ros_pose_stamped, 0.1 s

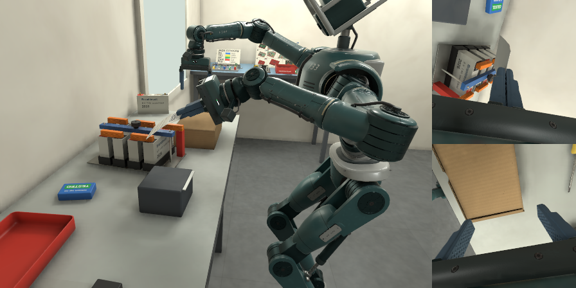R 548 -132 187, 2 0 -100, 100 1 2, 98. L 484 350 224, 90 -5 -43, 43 13 89, 0. Base. Camera 295 1107 460, 12 -92 -38, -99 -14 2
right_pose: {position: {x: 0.5480, y: -0.1317, z: 0.1869}, orientation: {x: 0.702, y: 0.712, z: 0.009, w: 0.009}}
right_gripper: {position: 0.0982}
left_pose: {position: {x: 0.4841, y: 0.3498, z: 0.2238}, orientation: {x: 0.567, y: 0.627, z: 0.337, w: 0.415}}
left_gripper: {position: 0.0000}
base: {forward: 0.0000, left: 0.0000, turn_left: 0.000}

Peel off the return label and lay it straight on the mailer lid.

right_pose: {position: {x: 0.5478, y: -0.1317, z: 0.1865}, orientation: {x: 0.702, y: 0.712, z: 0.009, w: 0.009}}
left_pose: {position: {x: 0.4984, y: 0.2892, z: 0.2455}, orientation: {x: 0.561, y: 0.637, z: 0.323, w: 0.419}}
left_gripper: {position: 0.0001}
base: {forward: -0.0001, left: 0.0000, turn_left: 0.000}
